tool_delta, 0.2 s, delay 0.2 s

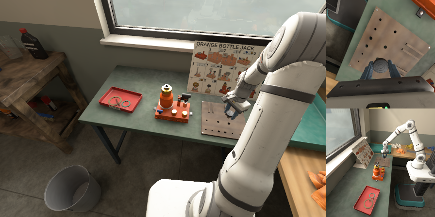R 358 606 487, 1 100 0, -43 0 90, 41. Base. Camera 684, 0 75 66, 100 0 0

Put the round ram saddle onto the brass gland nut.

R556556444500500483488 B500500500
